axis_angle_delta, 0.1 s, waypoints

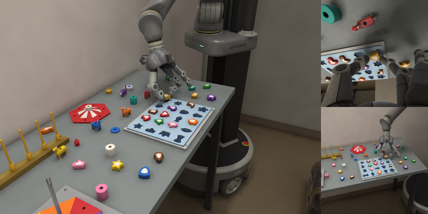R 474 277 845, -8 27 -96, -96 -29 0, 26, tips 0 -26 176, 30 111 167, 0 23 178, -30 111 167. Base. Camera 910 1042 1278, -41 -77 -49, -88 48 -2

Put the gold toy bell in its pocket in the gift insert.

position: -0.1 0.2 -0.4; rotation: -0.10 0.28 0.96 0.6; gripper: 1.2; thumb: 0.0 0.2 -0.1; index: 0.0 0.0 0.0; middle: 0.0 -0.4 -0.1; ring: 0.0 0.0 0.0
base: 0.0 0.0 -0.1
